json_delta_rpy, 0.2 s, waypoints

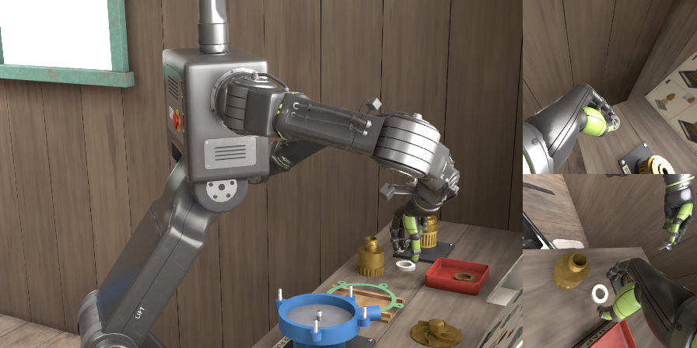R 398 -167 40, 1 1 -100, 5 100 1, 59, tips 15 10 124, 24 84 125, 6 85 125, -9 41 66, -22 39 60. L 518 42 148, 41 -60 -69, -83 -56 0, 1, tips 15 -35 125, 16 -56 126, 6 -45 63, -10 -43 56, -22 -42 51. Base. Camera -317 -1534 641, 26 93 -27, 96 -28 -2

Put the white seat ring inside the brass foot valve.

{"right": {"position": {"x": -0.2, "y": 0.2, "z": -4.1}, "grip": 0.55, "thumb": {"thumb_x": 0.0, "thumb_y": 3.0, "thumb_z": 0.0}, "index": {"index_x": 0.0, "index_y": -3.0, "index_z": 0.0}, "middle": {"middle_x": 0.0, "middle_y": -4.0, "middle_z": 0.0}, "ring": {"ring_x": -1.0, "ring_y": 0.0, "ring_z": 0.0}, "little": {"little_x": 0.2, "little_y": -0.5, "little_z": -0.8}}, "left": {"position": {"x": 0.1, "y": 0.2, "z": 0.1}, "grip": 0.00, "thumb": {"thumb_x": 2.4, "thumb_y": -17.2, "thumb_z": -5.3}, "index": {"index_x": 2.9, "index_y": 18.4, "index_z": -7.0}, "middle": {"middle_x": 0.0, "middle_y": 0.2, "middle_z": 0.4}, "ring": {"ring_x": -0.1, "ring_y": -0.2, "ring_z": -0.4}, "little": {"little_x": 0.4, "little_y": 0.0, "little_z": 0.1}}, "base": {"forward": 0.1, "left": 0.0, "turn_left": 0.0}}
